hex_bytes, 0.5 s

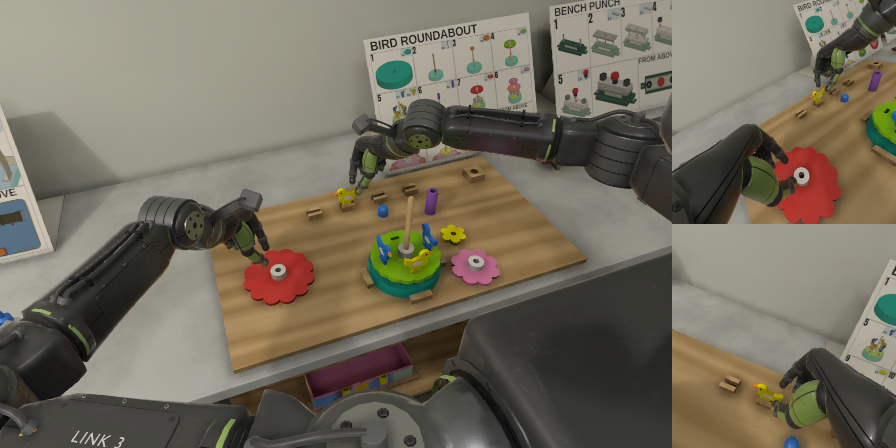R 21 568 729, -34 93 -11, -30 0 95, 9, tips 15 30 125, 15 64 125, 6 43 74, -10 40 66, -21 39 60. L -147 561 535, 37 93 2, 6 0 -100, 10, tips 15 -29 124, 15 -65 125, 6 -43 74, -10 -40 66, -21 -39 59. Base. Camera 641, -2 68 73, 100 4 0

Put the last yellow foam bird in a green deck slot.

80A7FF90C800800800E7D800800800800800800800800800800800800800800800800800800800800800E6B800800800800800800800800800800800800800800800800800800
